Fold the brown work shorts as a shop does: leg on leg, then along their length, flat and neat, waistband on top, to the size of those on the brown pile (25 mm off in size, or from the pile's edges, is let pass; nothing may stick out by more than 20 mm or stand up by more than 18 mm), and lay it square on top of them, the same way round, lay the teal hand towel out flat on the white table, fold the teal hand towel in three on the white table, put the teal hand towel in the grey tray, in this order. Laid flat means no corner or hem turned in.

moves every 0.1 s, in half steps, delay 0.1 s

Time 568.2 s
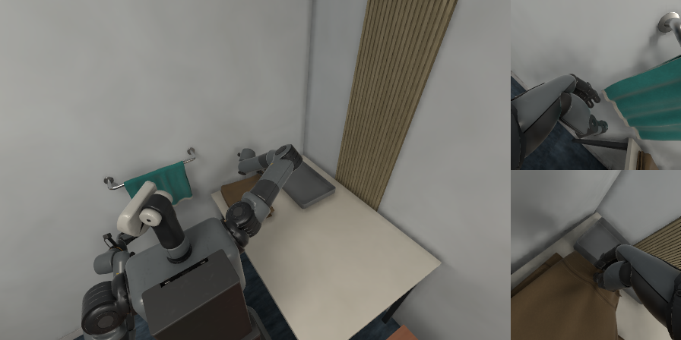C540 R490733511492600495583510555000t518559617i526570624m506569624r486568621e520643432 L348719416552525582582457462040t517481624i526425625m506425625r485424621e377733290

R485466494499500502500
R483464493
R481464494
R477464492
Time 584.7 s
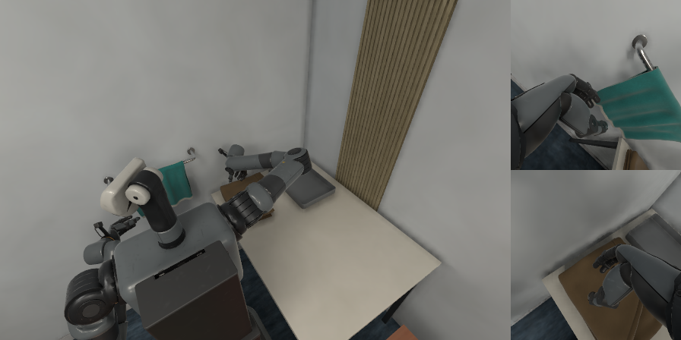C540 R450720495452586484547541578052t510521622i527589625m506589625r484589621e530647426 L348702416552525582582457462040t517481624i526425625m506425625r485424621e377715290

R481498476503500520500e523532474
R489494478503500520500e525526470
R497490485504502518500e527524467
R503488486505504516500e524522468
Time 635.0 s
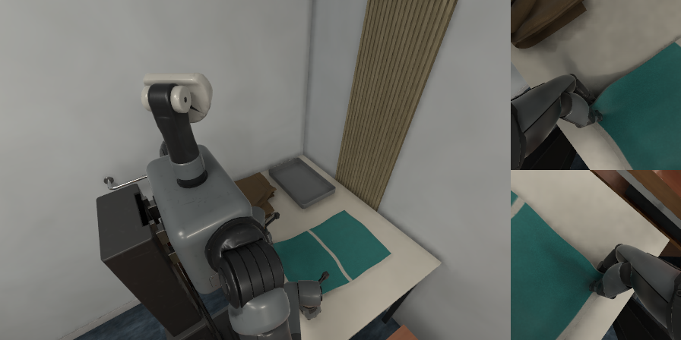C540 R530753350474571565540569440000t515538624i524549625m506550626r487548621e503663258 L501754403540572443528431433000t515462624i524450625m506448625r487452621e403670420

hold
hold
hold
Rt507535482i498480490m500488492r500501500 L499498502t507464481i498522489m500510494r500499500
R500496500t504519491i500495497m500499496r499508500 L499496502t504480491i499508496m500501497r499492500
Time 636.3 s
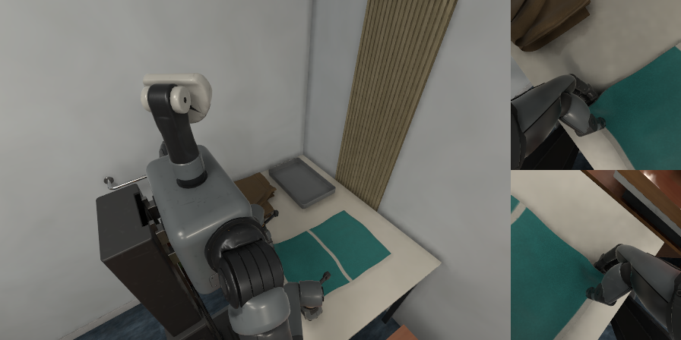C540 R531751347474572565540569440026t517525624i525568625m506568623r486567621e504660255 L499751406540572443528431433026t517474623i525432624m506432624r486432621e401668421

R514500474m500504501 L487498525
R515500472m500503502 L486498526
R515498472 L485496528e488484518
R516494470 L485494528e487482520
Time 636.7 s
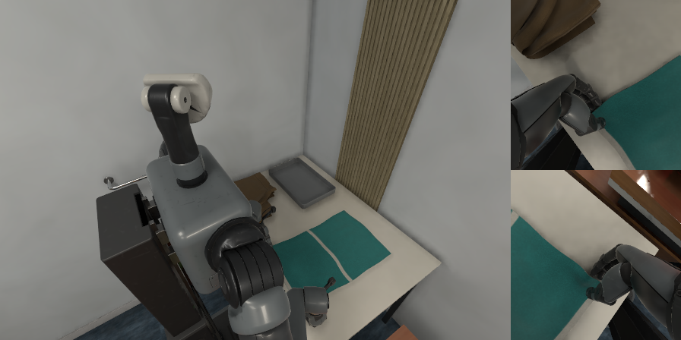C540 R534751341474572565540569440026t517526624i525567625m506570624r486567621e505656252 L496751411540572443528431433024t517474623i525433624m506433624r486432621e399666424

R514488474m500501501 L486488526
R512486477m500497500 L488484523
R508490486m500496499 L492490514
hold
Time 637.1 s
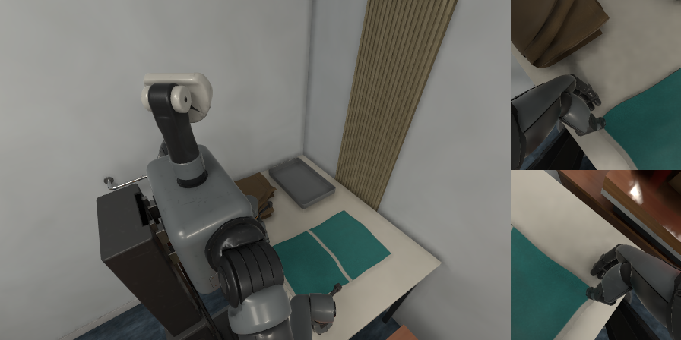C540 R537748336474572565541569440026t517526624i525567625m506570625r486567621e506652248 L493748417540572443528431433024t517474623i525433624m506433624r486432621e396663427

hold
R502500501m500499500 L500500500
R502498501500498500500t500497500i500503500m500503500r500503500 L500498500t500504500i500496500m500496500r500496500
R500494500499494497500t500491500i501509500m500508500r499509500 L500494500503506499500t500510500i501491500m500490500r499491500
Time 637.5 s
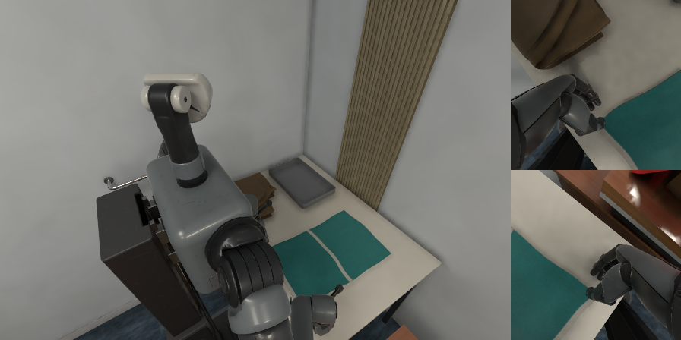C540 R537748336474571565541569440025t517526624i525567625m506567625r486567621e506652248 L493748417540572443528431433025t517474623i525433624m506433624r486432621e396663427

R500488500497490494500t500487500i501513500m500513500r499512500 L500488500507512499500t500513500i501487500m500487500r499488500
R500484500496486491500r499510500 L501482498510514499500r499491500
R501480503497482489500 L501480498511516497500
R501478503497480489500e515488494 L501480498511518497500
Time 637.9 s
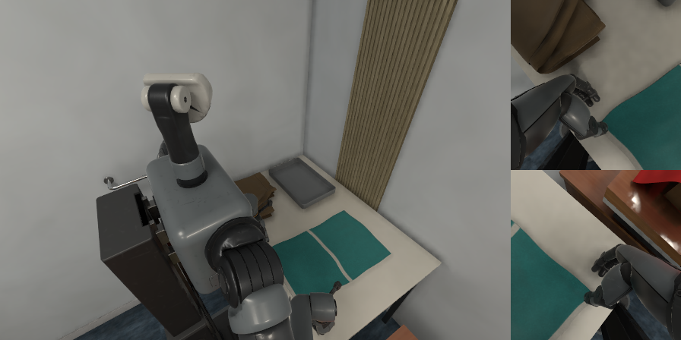C540 R537745336472574561549565443049t517514624i527580625m506580625r484580621e507651248 L493745417536574443522435428050t517486623i527420624m506420624r484420621e396661429

R501478503495480488500t500499500e516488495 L502478496513520498500
R500476504493478487500 L504476497513522498500
R500476504493476487500 L504476497515524497500
R498478504494476485500 L504478497515526497500
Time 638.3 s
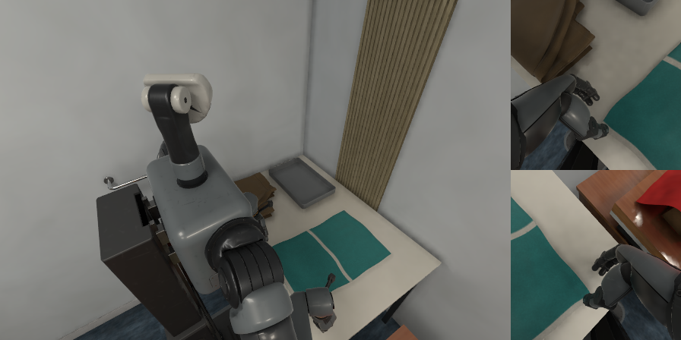C540 R537740336470580553564558449052t517513624i527581625m506581625r484581621e510648247 L493741416528579446508442419052t517487623i527419624m506419624r484419621e395660432

R497478505494474485500 L503478495515526497500e505490521
R497482505494474485500 L503482495515526497500e505490521
R499484506494472485500 L503484495515528497500e505492516
R496486507493472483500 L503486495518528496500e506492515
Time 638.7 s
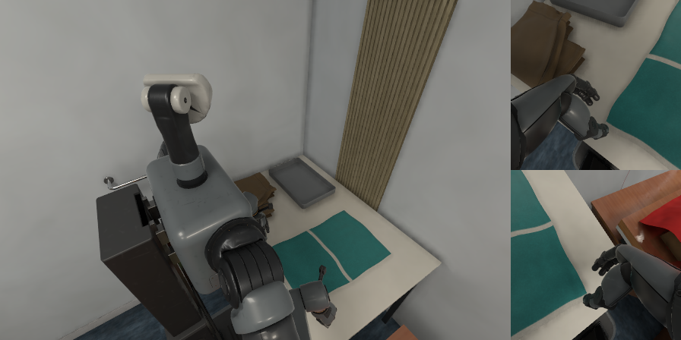C540 R536736337470585543579548461052t517513624i527581625m506581625r484581621e512647246 L494736416520585451490452413052t517487623i527419624m506419624r484419621e396658436

R494488506493470483500 L502488492518528496500
R494488506493470483500 L503490490518530496500
R492490507493470483500 L503490490518530496500
R489492508493470483500 L502490488518530496500
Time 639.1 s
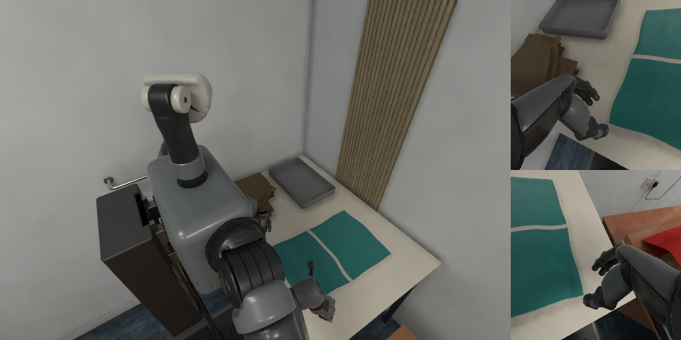C540 R536734338473591531591534478052t517513624i527581625m506581625r484581621e513646246 L494734414512591461469466411052t517487623i527419624m506419624r484419621e398657438

R489492508493470483500 L501492485518530496500
R489490508492472485500e510498503 L500492484518528496500
R486492508492472485500e511498504 L500492484518528496500
R486494508493472483500 L500494484517528498500
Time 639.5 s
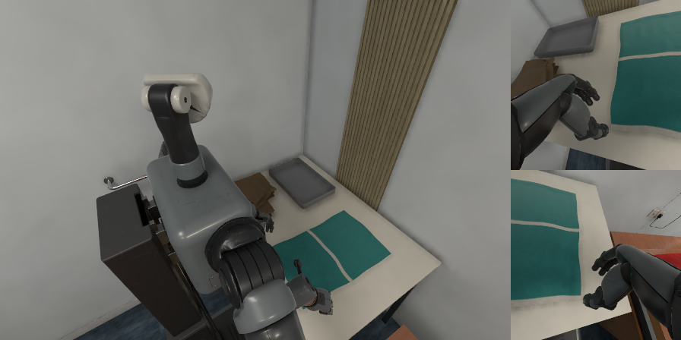C540 R533732340480596520598522497052t517513624i527581625m506581625r484581621e515646247 L494732411506596472449479416052t517487623i527419624m506419624r484419621e399656440

R485494508495472484500 L500496484515528497500
R485494508494472485500 L499494481515528497500
R482496508494474485500 L499494481515526497500e508498511
R484496509494474485500 L499496481515526497500e509498509
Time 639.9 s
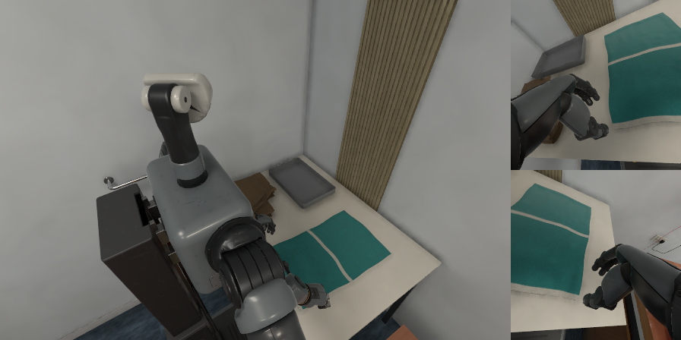C540 R530731341488599512598510517052t517513624i527581625m506581625r484581621e515647248 L494731408503599484432490427052t517487623i527419624m506419624r484419621e400656441

R485496508493476487500 L499498481514524496500e506500506
R483498507495478488500 L499498481514522496500e505500503
R483498507495480488500 L498498483513522498500
R485498506497480489500 L499498486510520499500
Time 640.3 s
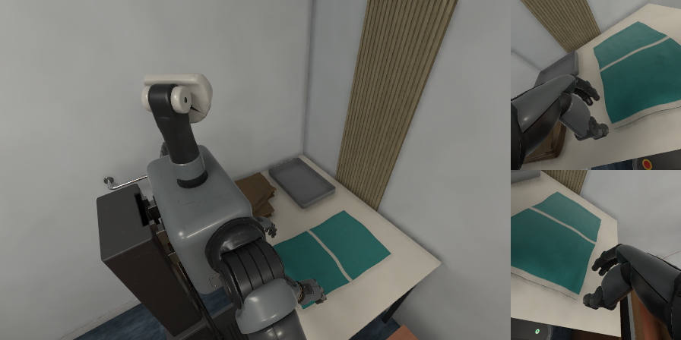C540 R527730342497600506594501534052t517513624i527581625m506581625r484581621e515648249 L494730404504600494420499440052t517487623i527419624m506419624r484419621e401656442

R488500505496482491500 L498500487510516499500
R488500505496484491500 L500500488510514499500
R490500506498488492500 L500500488508512498500
R492500502 L499500493504508497500
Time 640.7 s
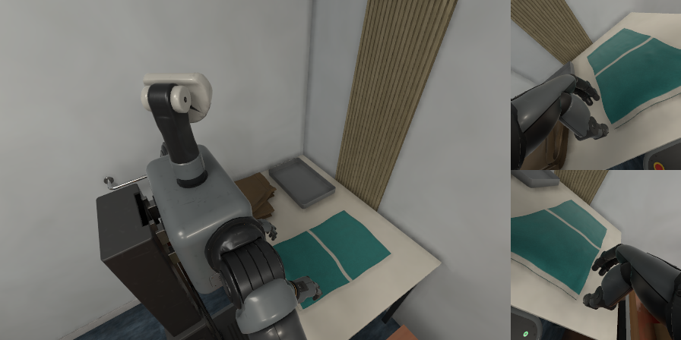C540 R524730343504600503589495546052t517513624i527581625m506581625r484581621e515648249 L494730402504600502413505450052t517487623i527419624m506419624r484419621e402656442

R497500501500498500500
hold
hold
R500508504 L504508497
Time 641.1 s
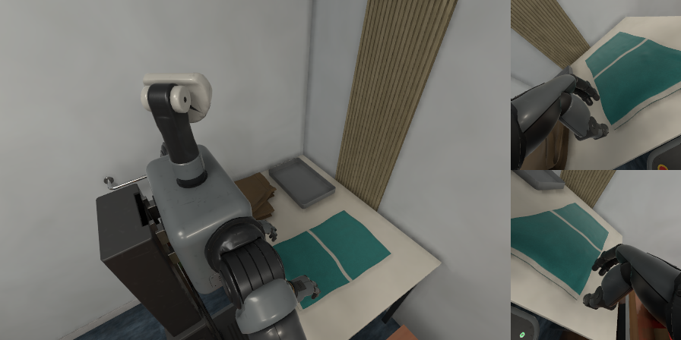C540 R524730344505600503588495548052t517513624i527581625m506581625r484581621e515648249 L494730401505600503412506452052t517487623i527419624m506419624r484419621e402656442

R500518509501500498500 L507518495
R501526514 L508526493501500498500
R500530516501500498500e503522520 L510530494
R500534516 L510532494501500498500
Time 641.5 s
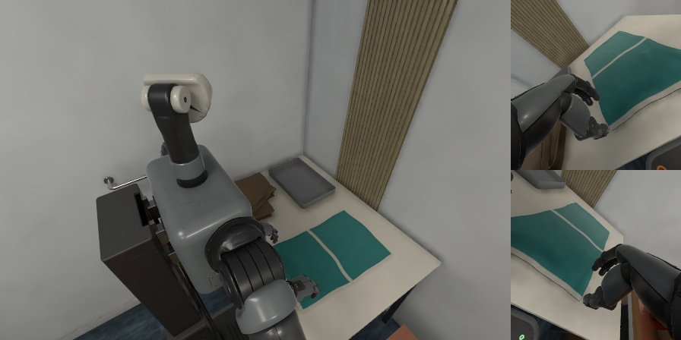C540 R524734346506600503588494547052t517513624i527581625m506581625r484581621e515653252 L495735400506600503412506452052t517487623i527419624m506419624r484419621e404659440

R500536516501500498500 L509536496501500498500e516516491
R500538513501500498500 L507538495501500498500e516516491
R499540511501500498500 L506540497501500498500e513516489
R500540509502500496500 L505540496502500496500e511514488
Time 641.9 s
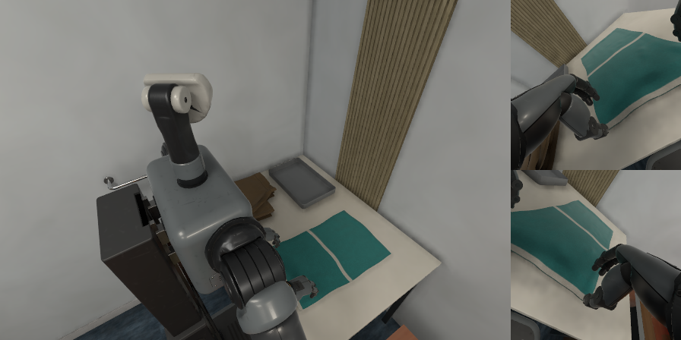C540 R524743349507600504588492547052t517513624i527581625m506581625r484581621e514658257 L497743399507600504413508452052t517487623i527419624m506419624r484419621e407663438

R500540504 L502540496
R499536502 L501536498
R500534500 L500534500
R500528500 L499528502
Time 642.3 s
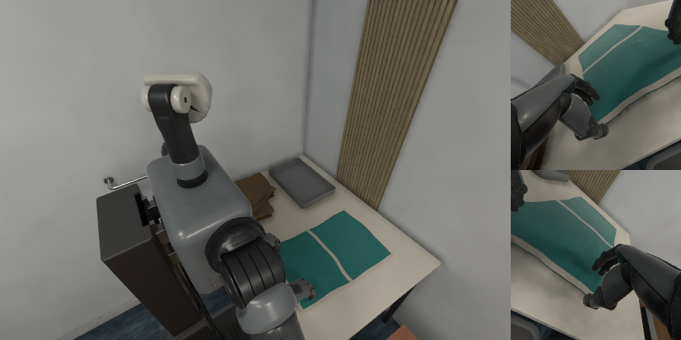C540 R524751350508600504588491547052t517513624i527581625m506581625r484581621e512661260 L498751399508600505413509452052t517487623i527419624m506419624r484419621e409665435

R500522500 L499522502
R500512500 L500512500
hold
hold
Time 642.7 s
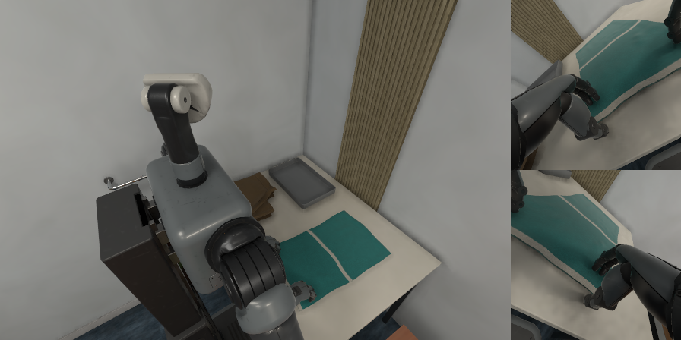C540 R524754350508600504588491547052t516513623i527581625m506581625r484581621e512662261 L498755399508600505413509452052t517487623i527419624m506419624r484419621e410666434

L500506500
Rt502500500 L500508500
Lt501501501
L500508500t501501501
hold
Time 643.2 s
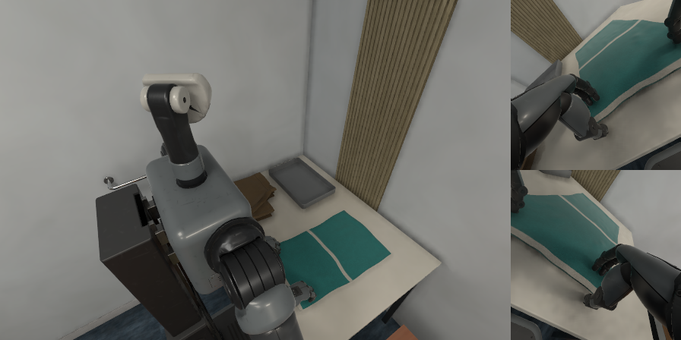C540 R524754350508600504588491547051t516513623i527581625m506581625r484581621e512662261 L498755399508600504413509452052t516487623i527419624m506419624r484419621e410666434

Rt502499501
Rt501503501i500497500m500497500r500497500 Lt501498500i500503500m500502500r500503500
R502506501501500498500t501505500i500495500m500495500r500495500 L501508503t501495500i500505500m500505500r500505500
R505506503m500495500 L503508504502500496500
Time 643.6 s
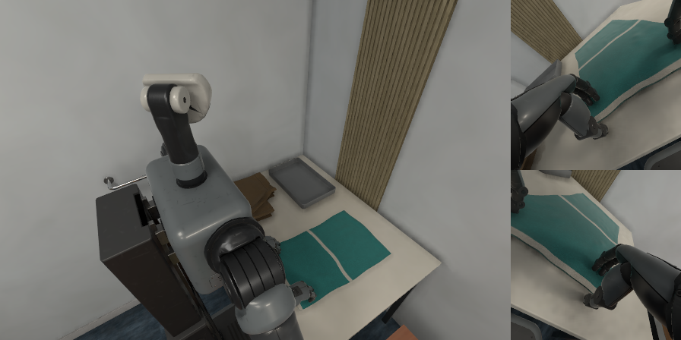C540 R524754350508600504588491547049t516513624i526578625m506578625r485578621e512662261 L498755399507600504412508452049t516487623i526422624m506421624r485422621e410666434

R508506502502500496500t501505500i500495500m500495500r500495500 L506508506i500504500m500505500r500505500
R510506503t501505500i500495500m500495500r500495500 L508508507502500496500i500504500m500504500r500505500
R510506503502500496500t501505500i500495500m500495500r500495500 L508508507505500496500i500504500m500504500r500505500
R511506504501500494500i500495500m500495500r500496500 L508508507505498496500t501499500i500504500m500504500r500505500
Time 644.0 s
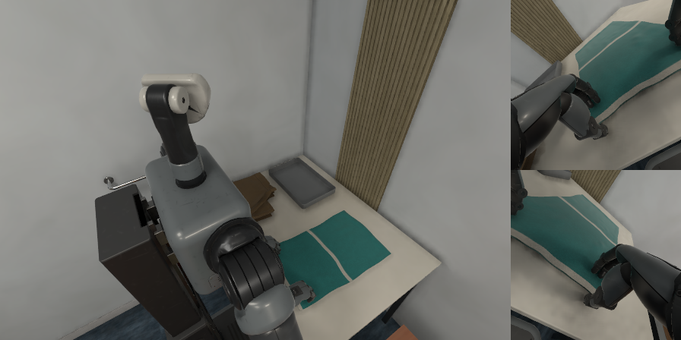C540 R525754351509599505587490548042t516514624i526572625m506572625r485572621e512662261 L499755399509599505412510453045t516488624i526427624m506427624r485428621e410666434

R510506503501500494500t501506500i500495500m500495500r500496500 L507508508503498495500i500503500m500504500r500504500
R510508503503500495500i500495500m500495500r500496500 L507510508503500495500i500503500m500504500r500504500
R511508501503500495500t501507500i500495500m500495500r500496500 L508510507505500496500t502497500i500503500m500504500r500504500
R511508501503502495500i500495500m500495500r500496500 L508510507506500494500i500503500m500504500r500504500
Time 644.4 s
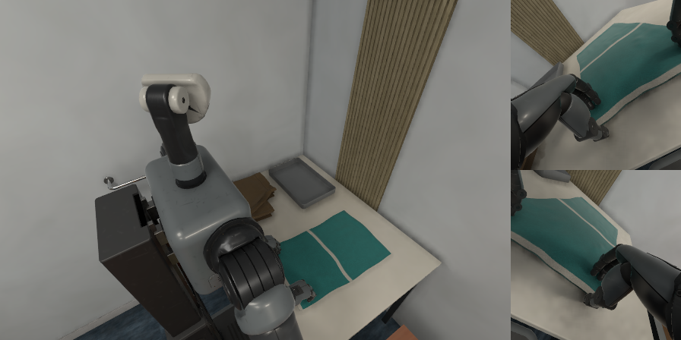C540 R526754351511599507587487548035t516514624i525566625m506566625r486567621e512662262 L500754399511599506413512453045t515492623i526431624m506432624r486433621e411667434

R511508501502502492500t501508500i500495500m500495500r500496500 L507510508504500493500t502496500i500503500m500504500r500504500
R511510501502500492500t501508500i500495500m500495500r500496500 L507512508505498491500i500503500m500504500r500504500
R511510501504500493500t501508500i500495500m500495500r500496500 L509512509507498492500t502495500i500503500m500504500r500504500
R511510501505500491500t501508500i500495500m500494500r500496500 L509512509507500490500i500503500m500504500r500504500
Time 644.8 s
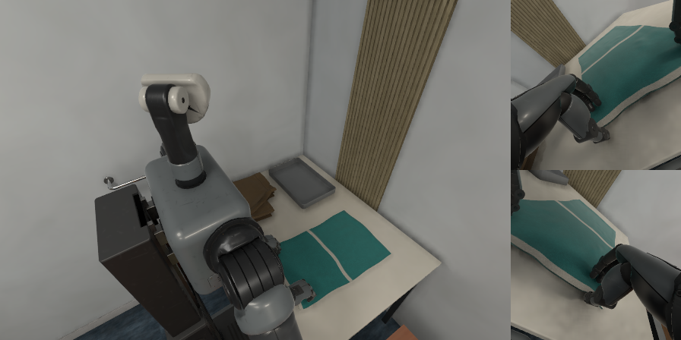C540 R527754352514599509587483547025t516518624i525560625m506559625r486562621e512663262 L501754400514599507413516453043t515495623i525434624m506437624r486438621e411667433

R512510502503500490500t501509500i500495500m500494500r500496500 L510514510506500489500i500503500m500504500r500504500
R511512504503500490500t500508500i499495500m500494500r500496500 L509516509506498489500i500503500m500504500r500505500
R511512504t500508500i499494500m500494500r500496500 L510516510i500503500m500504500r500505500
R511512501t500508500i499494500m500494500r500496500 L509518512i500503500m500504500r500505500e514506499
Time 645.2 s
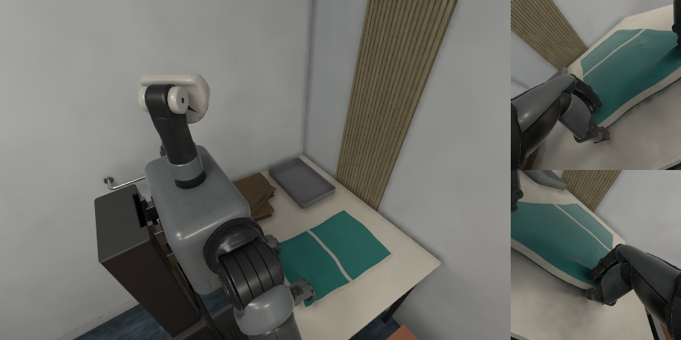C540 R528754353519598511586478547010t516526624i524554625m506552625r487557621e511664263 L502754400518598508414520453039t515495623i525438624m506442624r487444621e411667433

R512512502t501507500i499494499m500495500r500495500 L511520513i500503500m500505500r500505500
R512512502t500507500r500495500 L511520513i500504500m500505500r500505500
R510510503t500506500m500498499r500495500 L509520512i500504500m500505500r500505500
Rt500507500r500495500 Li500504500m500505500r500504500
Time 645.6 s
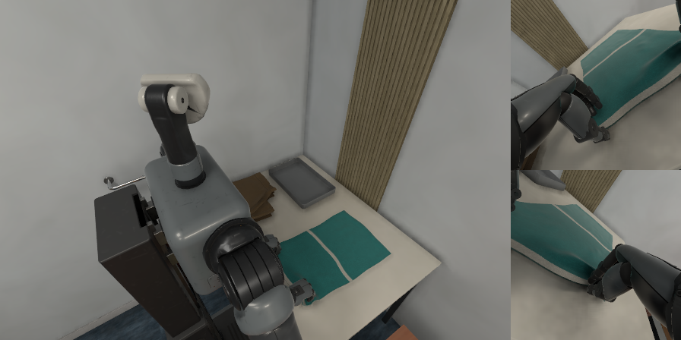C540 R529754353519597511586478547000t517533624i524548624m506549626r487551621e511664263 L503754401517598508414519453034t516496623i524442624m506448625r487450621e412667434

Rt500508500 Li500504500m500505500
Rt500509499 Li500504500
Rt501511497i500496499m500495498r500499500 Li500504500
Rt503525490i499488495m500491495 Li500504500
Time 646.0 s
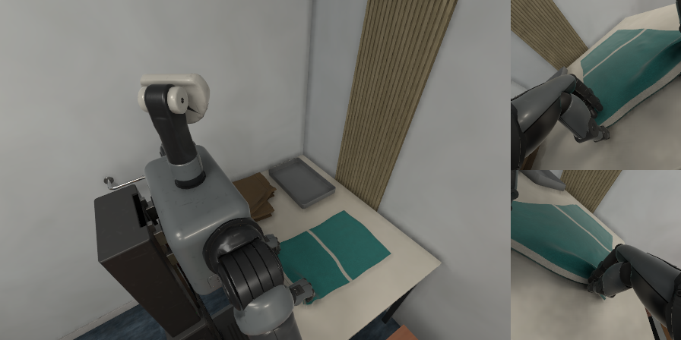C540 R529754353520597511585478547000t516537625i524548624m506551626r487548621e511664263 L503754401517598508414519453028t516494623i524447625m506453625r487452621e412667434

R507510499t505536482i498481490m500487492 Li500504500
Rt506538479i498479489m500485492 Lt501490501i500504500
Lt501478499i500505498m500503499
Rt506537480 Lt502465495i499511495m500506497
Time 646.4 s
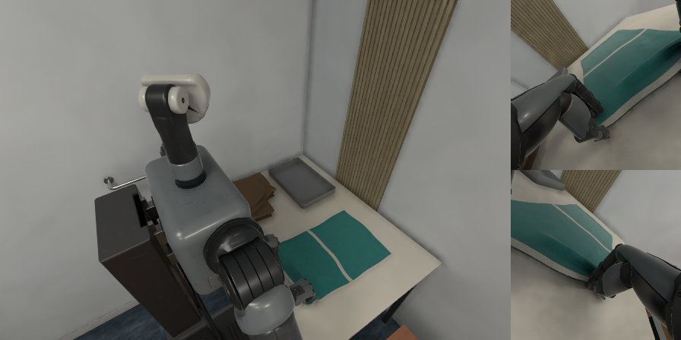C540 R529754353520597511585477547000t516539624i523546624m506551626r487548621e511664263 L503754401518598508414519453023t516493623i523453624m506453624r487452621e412667434

R504502500 L506514510t505451488i499517492m500509495
R506496501e510496499 L509504509t505459486i499515492m500508495
R509488500m500486492 L508488507
R508480502 L507480504t505471488
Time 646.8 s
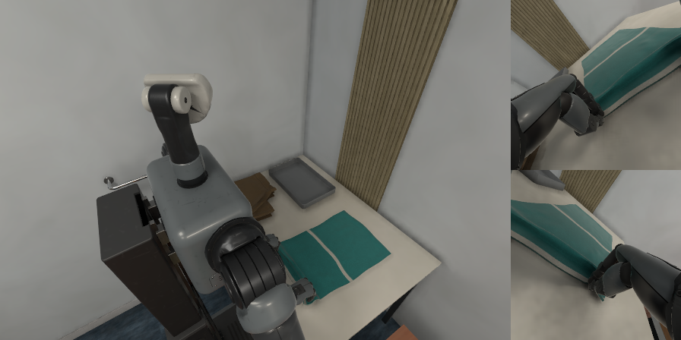C540 R531753354520597511586478547000t516539624i523546623m506550626r487548621e513663263 L505754403519598510414522453000t516467621i523459621m506457623r487452621e412667434

R507476504 L507476504t505471488
R505476503 L507476504
R505480503 L507478504t505472487
R507484504 L507482504t505472487
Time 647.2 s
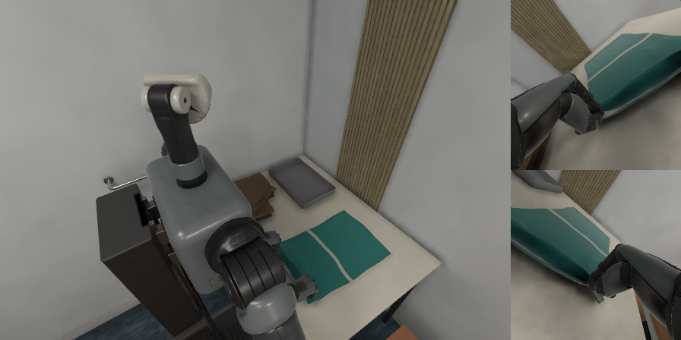C540 R532748354520597511586478547000t516539624i523546623m506550626r487548621e514662261 L506749403520597510414522453000t515465621i523458622m506457623r487452621e412666435

R505490503 L504490502
R502496501
L500500500
hold
hold
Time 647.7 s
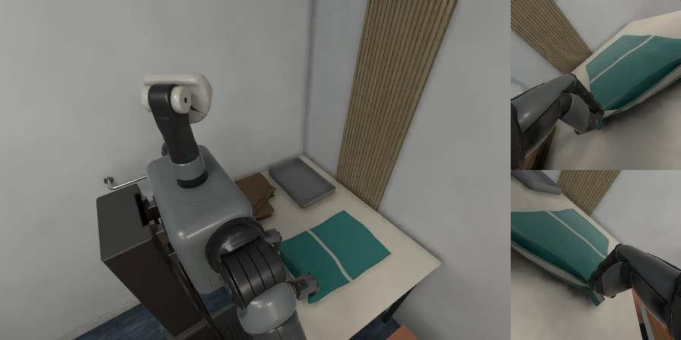C540 R533747355520597511585477547000t516539624i523546623m506550626r487548621e514661261 L506747404520597511415522453000t515465621i523457622m506457623r487452621e411666436

hold
hold
L501502498
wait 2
R506490501 L505488503501500498500
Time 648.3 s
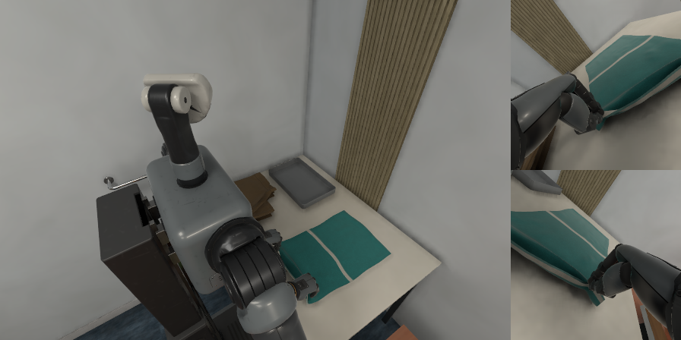C540 R533747355520597511585477547000t516539624i523546623m506550626r487548621e514661261 L507747403520597511415522453000t515464621i523457622m506457623r487452621e411666436

R511478504501500498500 L512476507
R517470507502500496500 L518468510502500496500
R520466509502500496500 L521466511
R524466511502500496500e517490498 L526464514504500497500e510494515
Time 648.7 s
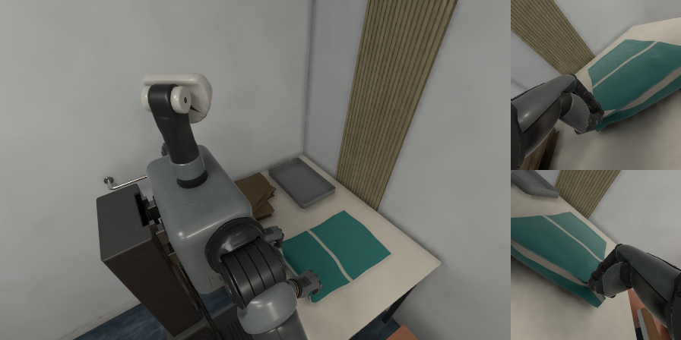C540 R536741356521597512585475546000t516539624i523546623m506550626r487548621e515660260 L510741405522597511415525453000t515464621i523457622m506457623r487452621e411665437

R529468514503500495500 L531466514503500495500e515494515
R533474515503500495500 L533474515503500495500
R535480515503500495500 L536480517503500495500
R541488517503500495500 L541488517503500495500
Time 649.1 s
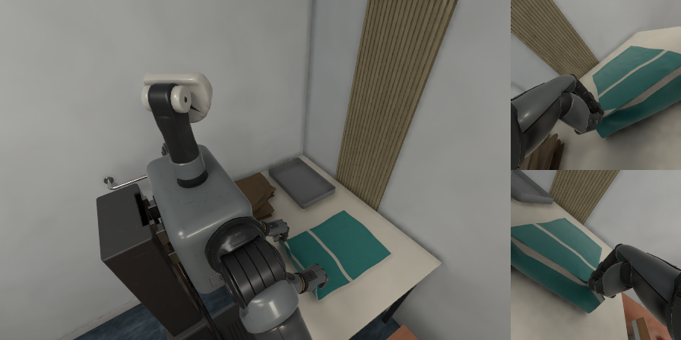C540 R543734359525596514584471546000t516539624i523546623m506550626r487548621e519658260 L517735409525596514416529454000t515464621i523457622m506457623r487452621e415664439

R542498518504500493500 L546496520504500493500
R548502521504500493500 L550500525504500493500
R551502523504500493500e520506522 L550504525504500493500e537506504
R551502523504500493500e522504523 L551504523504500493500
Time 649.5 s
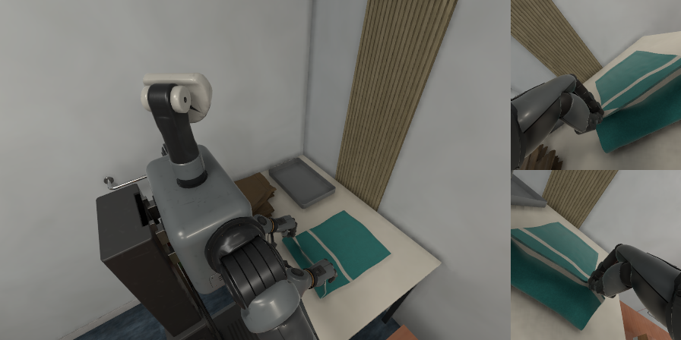C540 R553734364530594516583466545000t516539624i523546623m506550626r487548621e522659264 L528734414530594516417534455000t515464621i523457622m506457623r487452621e421666440

R551504523504500493500e517506523 L551504523504500493500
R546506520504500493500e513508523 L548506521504500493500
R541510517504500493500e511508522 L544510519505500491500
R539516517505500491500e509510525 L539516517505500491500
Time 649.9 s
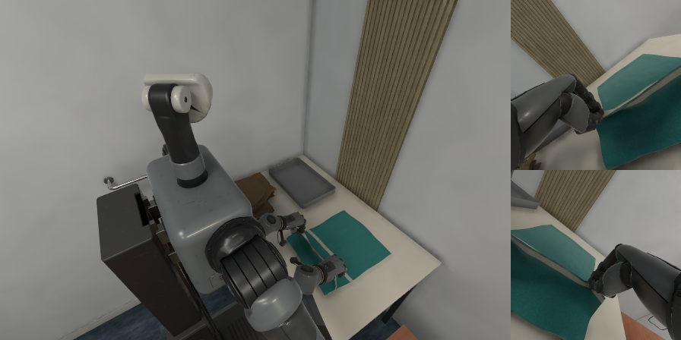C540 R564736368535592519581460544000t516539624i523546623m506550626r487548621e525661269 L539736418535592519420540456000t515464621i523457622m506457623r487452621e429668439

R534522516505500491500 L534524516504500493500
R531526514504500493500 L533526515504500493500
R526526512503500495500 L527526513503500495500
R522524510503500495500 L523524512503500495500
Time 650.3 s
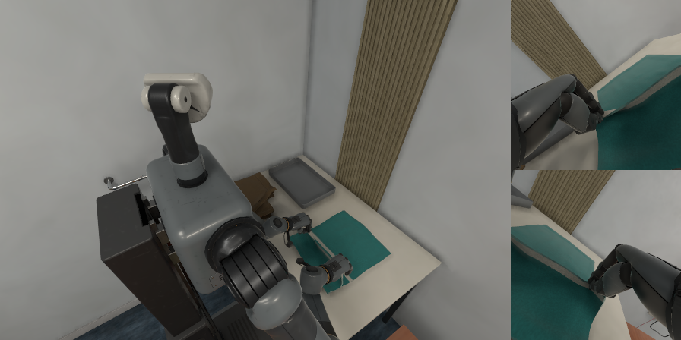C540 R571741372540589521578455543000t516539624i523546623m506550626r487548621e526663275 L546741422539589522422545457000t515464621i523457622m506457623r487452621e435670437

R519520508 L519520508
R509512505501500498500 L509512505501500498500
L504502502
hold
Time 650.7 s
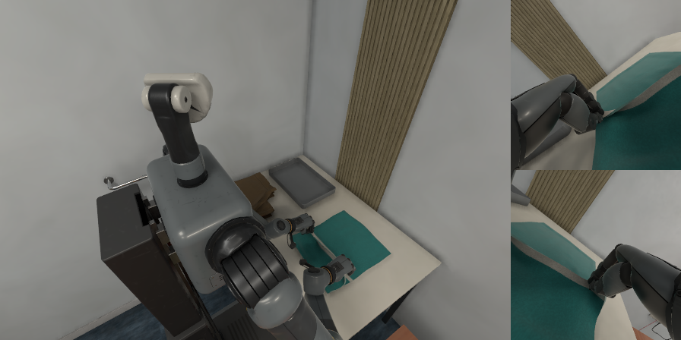C540 R573744373541588522578453542000t516539624i523546623m506550626r487548621e526665278 L549744423541588523422547458000t515464621i523457622m506457623r487452621e438670435

hold
hold
hold
R505502503501500498500 L504504502501500498500
R512506507 L507506504
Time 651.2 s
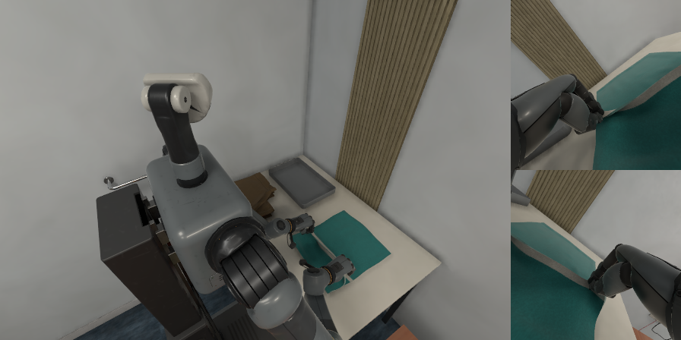C540 R573744373541588522578453542000t516539624i523546623m506550626r487548621e526665278 L549744423541588523423547458000t515464621i523457622m506457623r487452621e439670435

R516508509502500496500 L511508504502500496500
R519508511503500495500 L513510505503500495500
R521510511503500495500 L515512506
R524512511503500495500 L516512509503500495500
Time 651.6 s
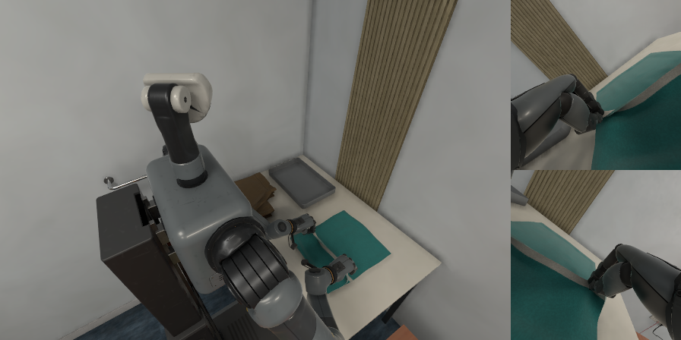C540 R577745375544587524576450541000t516539624i523546623m506550626r487548621e527666282 L551746424544587524424550459000t515464621i523457622m506457623r487452621e442671434

R522512510 L516512509503500495500
R523512512502500496500 L516512509503500495500
R521512511503500495500 L516510509503500495500
R520510509503500495500 L515510506
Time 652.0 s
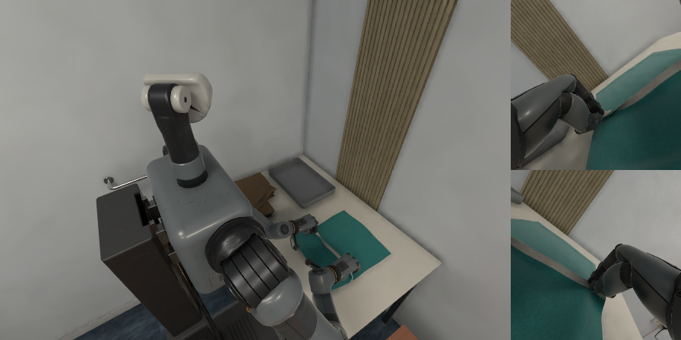C540 R582748377547585525574447540000t516540624i523546623m506550626r487548621e528667287 L555748426547584526426554460000t515464621i523457622m506457623r487452621e446671432

R517506507502500496500 L511508506502500496500
R513506505502500496500 L509506505
R507504504 L505504503
hold
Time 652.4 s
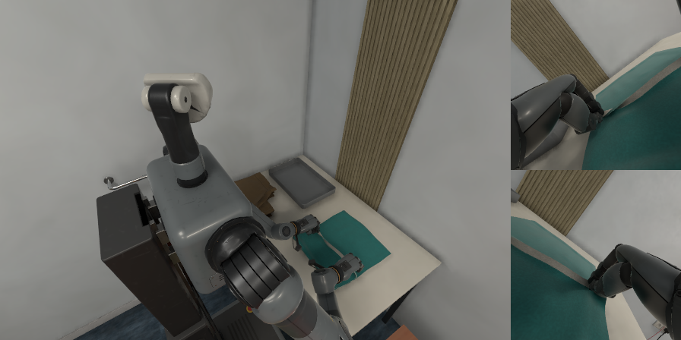C540 R586750379549583527573444539000t516540624i523546623m506550626r487548621e529667291 L558750427549583527427556460000t515464621i523457622m506457623r487452621e449671431

L500500500
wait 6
R500498500t506536481 Lt505474489
Rt505528486i499487493m500491494r500503500 L500498500t504479492i499510495m500501498r500497500
R502496501t502507496i500504500m500505498r499508500 L500496500t503494499i501493501m500488501r499492500
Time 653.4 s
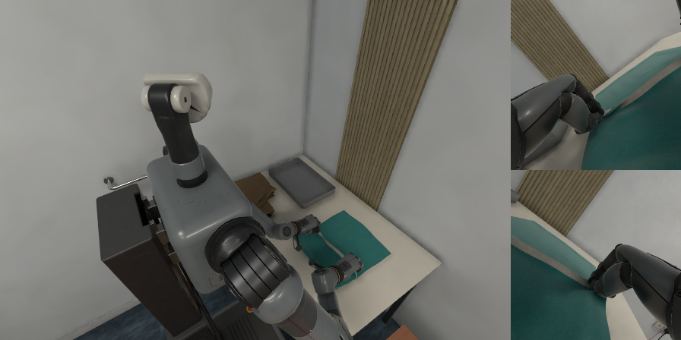C540 R586750379549583527573444539000t516540624i523546624m506550626r487548621e529667291 L558750427549583527427556460000t515464621i523457622m506456623r487452621e449671431

R504496502t501488500i502517501m500513500r498518501 L502496501t501509502i502478503m500480501r498482501
R505496503t500484501i502519501m500515499r499514500 L505496503t501512503m500483502r499486500
R509498505t501484501m500513499 L511496506i502484501m500486501
R514498508t500493500m500506499r499506500 L514498508r499494500
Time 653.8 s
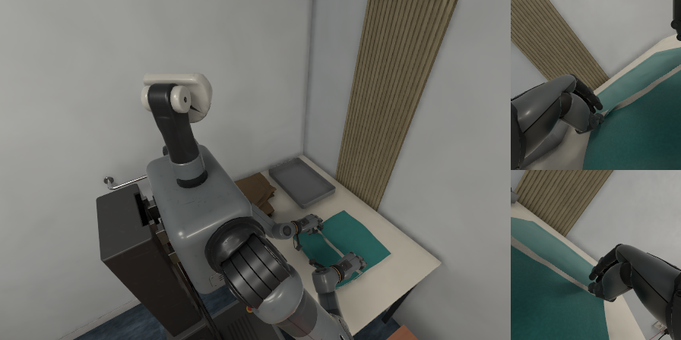C540 R587749380549583527573444539019t517529624i525564625m506564625r486564621e529667291 L558749428549583527427556460018t517471623i525437625m506438624r486436621e450671431

R519498511 L518500510t500502500
R521500511r500503500 L523500512r500497500
R523500512 L525500513
R525500513 L523500512
